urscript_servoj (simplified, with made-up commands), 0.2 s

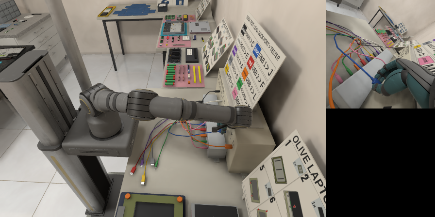R joints 38 66 53 63 -10 72 -99, 555 10 137, 3 3 -100, -11 99 2, 11, tips 12 28 104, 20 51 105, 5 51 105. Torso joints 585. Base. Camera 386 -560 776, -9 74 -67, 100 8 -5
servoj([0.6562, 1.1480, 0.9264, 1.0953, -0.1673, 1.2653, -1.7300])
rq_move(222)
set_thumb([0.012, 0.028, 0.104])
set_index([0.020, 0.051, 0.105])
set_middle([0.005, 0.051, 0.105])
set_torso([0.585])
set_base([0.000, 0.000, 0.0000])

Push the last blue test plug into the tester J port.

servoj([0.6214, 1.1768, 0.9189, 1.0235, -0.1726, 1.3031, -1.7359])
rq_move(255)
set_thumb([0.015, 0.047, 0.098])
set_index([0.018, 0.041, 0.101])
set_middle([0.005, 0.043, 0.101])
set_base([0.000, 0.000, 0.0001])
